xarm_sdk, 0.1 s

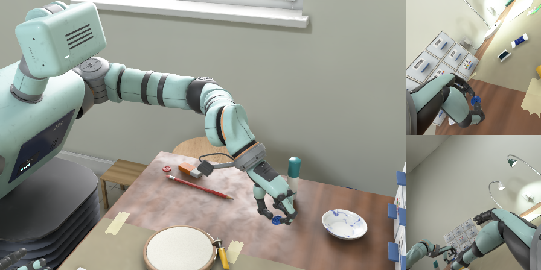R 450 -341 126, 43 90 9, 81 -43 41, 81, tips 13 -10 103, 18 89 104, 3 90 105. L 747 -43 46, 22 -4 -97, -89 40 -22, 9, tips 14 -23 91, 15 -53 92, 5 -38 53. Camera 829 -667 571, -30 82 -49, 94 35 0
right.set_servo_cartesian([449.7, -340.6, 125.9, 77.5, -65.0, 165.9])
right.set_gripper_position(850)
right.move_thumb(12.6, -10.3, 103.3)
right.move_index(17.8, 89.0, 104.3)
right.move_middle(3.4, 89.6, 105.3)
left.set_servo_cartesian([747.4, -43.2, 45.9, -167.2, 3.2, -113.3])
left.set_gripper_position(98)
left.move_thumb(14.3, -23.5, 91.0)
left.move_index(15.2, -52.8, 91.8)
left.move_middle(5.4, -37.9, 53.0)

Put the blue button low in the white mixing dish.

left.set_servo_cartesian([776.8, -33.4, 46.2, -164.6, 2.8, -106.7])
left.set_gripper_position(0)
left.move_thumb(14.7, -29.5, 88.6)
left.move_index(16.0, -47.2, 89.4)
left.move_middle(5.4, -37.9, 52.9)
